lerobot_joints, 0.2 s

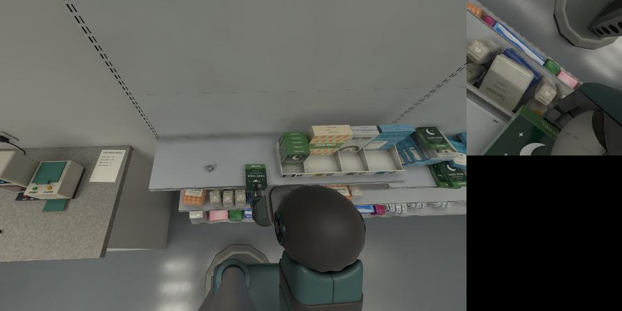R joints -94 45 129 -25 -171, 50 487 122, 4 93 -37, -10 -37 -92, 36, tips 15 21 124, 21 72 126, 4 73 125. Torso joints 938. Base. Head 90 62. Camera -60 237 890, 0 47 -88, 100 0 0
{"j1.pos": -93.6, "j2.pos": 44.8, "j3.pos": 129.3, "j4.pos": -25.4, "j5.pos": -170.9, "grip.pos": 38, "thumb_x.pos": 14.8, "thumb_y.pos": 21.1, "thumb_z.pos": 124.3, "index_x.pos": 20.9, "index_y.pos": 72.2, "index_z.pos": 125.7, "middle_x.pos": 3.6, "middle_y.pos": 72.8, "middle_z.pos": 125.3, "t1.pos": 937.5, "forward.pos": 0.0, "left.pos": 0.0, "turn_left.pos": 0.0, "pan.pos": 89.9, "tilt.pos": 62.0}

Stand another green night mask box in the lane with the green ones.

{"j1.pos": -93.6, "j2.pos": 44.8, "j3.pos": 129.4, "j4.pos": -25.5, "j5.pos": -170.9, "grip.pos": 28, "thumb_x.pos": 14.8, "thumb_y.pos": 26.1, "thumb_z.pos": 124.3, "index_x.pos": 20.9, "index_y.pos": 66.2, "index_z.pos": 125.7, "middle_x.pos": 3.6, "middle_y.pos": 67.9, "middle_z.pos": 125.3, "t1.pos": 937.5, "forward.pos": -0.1, "left.pos": 0.0, "turn_left.pos": 0.0, "pan.pos": 89.8, "tilt.pos": 61.9}
